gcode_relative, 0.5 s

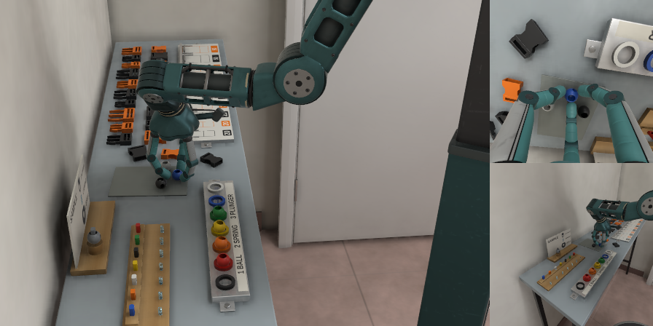R 472 57 25, 0 0 -100, -20 98 0, 25, tips 0 -20 153, 18 11 153, -18 11 153. Base. Camera -186 1033 738, 39 -77 -51, -89 -46 0

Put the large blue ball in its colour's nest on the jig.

G91 G1 X-0.2 Y0.7 Z-2.0 A0.0 B0.0 C0.0 S4.4
M100 (thumb) 0.0 6.5 -2.9
M100 (index) -7.9 -4.4 -4.0
M100 (middle) 7.5 -4.4 -3.6
